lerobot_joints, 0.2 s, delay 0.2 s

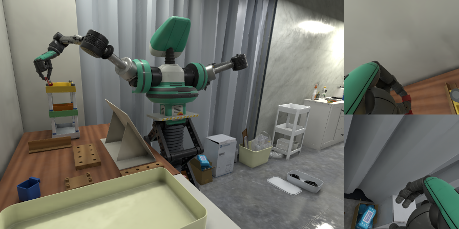R joints 65 137 -61 128 -85 47 -153, 303 -524 296, 1 -1 -100, 91 -41 1, 36, tips 15 21 124, 24 73 126, 6 73 126, -10 40 66, -21 39 60. L joints 49 132 -42 102 -96 101 -95, 184 661 397, -14 -6 -99, 33 -94 1, 0, tips 15 -36 125, 16 -56 126, 7 -45 62, -10 -43 56, -22 -42 51. Torso joints 273. Base. Camera -1011 601 479, 83 -50 -25, -51 -86 4
{"right_j1.pos": 65.0, "right_j2.pos": 136.7, "right_j3.pos": -61.0, "right_j4.pos": 127.9, "right_j5.pos": -84.9, "right_j6.pos": 47.3, "right_j7.pos": -153.1, "right_grip.pos": 38, "right_thumb_x.pos": 15.1, "right_thumb_y.pos": 21.5, "right_thumb_z.pos": 124.3, "right_index_x.pos": 23.6, "right_index_y.pos": 72.6, "right_index_z.pos": 125.8, "right_middle_x.pos": 5.9, "right_middle_y.pos": 72.6, "right_middle_z.pos": 125.7, "right_ring_x.pos": -9.5, "right_ring_y.pos": 40.4, "right_ring_z.pos": 65.5, "right_little_x.pos": -21.3, "right_little_y.pos": 39.0, "right_little_z.pos": 59.7, "left_j1.pos": 49.0, "left_j2.pos": 132.4, "left_j3.pos": -41.9, "left_j4.pos": 101.7, "left_j5.pos": -95.9, "left_j6.pos": 100.9, "left_j7.pos": -95.3, "left_grip.pos": 0, "left_thumb_x.pos": 15.0, "left_thumb_y.pos": -35.9, "left_thumb_z.pos": 124.7, "left_index_x.pos": 16.2, "left_index_y.pos": -56.2, "left_index_z.pos": 125.8, "left_middle_x.pos": 6.5, "left_middle_y.pos": -45.2, "left_middle_z.pos": 62.3, "left_ring_x.pos": -10.4, "left_ring_y.pos": -42.6, "left_ring_z.pos": 55.8, "left_little_x.pos": -21.9, "left_little_y.pos": -41.5, "left_little_z.pos": 50.6, "t1.pos": 273.2, "forward.pos": 0.0, "left.pos": 0.0, "turn_left.pos": 0.0}

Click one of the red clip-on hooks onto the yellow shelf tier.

{"right_j1.pos": 65.0, "right_j2.pos": 136.6, "right_j3.pos": -61.0, "right_j4.pos": 127.9, "right_j5.pos": -84.8, "right_j6.pos": 47.3, "right_j7.pos": -153.2, "right_grip.pos": 37, "right_thumb_x.pos": 15.0, "right_thumb_y.pos": 21.7, "right_thumb_z.pos": 124.3, "right_index_x.pos": 24.2, "right_index_y.pos": 73.0, "right_index_z.pos": 125.7, "right_middle_x.pos": 5.9, "right_middle_y.pos": 72.5, "right_middle_z.pos": 125.7, "right_ring_x.pos": -9.6, "right_ring_y.pos": 40.3, "right_ring_z.pos": 65.5, "right_little_x.pos": -21.2, "right_little_y.pos": 39.1, "right_little_z.pos": 59.8, "left_j1.pos": 46.5, "left_j2.pos": 127.6, "left_j3.pos": -28.7, "left_j4.pos": 107.0, "left_j5.pos": -94.7, "left_j6.pos": 99.7, "left_j7.pos": -82.4, "left_grip.pos": 0, "left_thumb_x.pos": 16.7, "left_thumb_y.pos": -47.5, "left_thumb_z.pos": 121.3, "left_index_x.pos": 18.0, "left_index_y.pos": -45.3, "left_index_z.pos": 122.6, "left_middle_x.pos": 6.5, "left_middle_y.pos": -45.2, "left_middle_z.pos": 62.1, "left_ring_x.pos": -10.7, "left_ring_y.pos": -42.8, "left_ring_z.pos": 55.5, "left_little_x.pos": -21.2, "left_little_y.pos": -40.7, "left_little_z.pos": 51.2, "t1.pos": 273.2, "forward.pos": 0.0, "left.pos": 0.1, "turn_left.pos": 0.0}
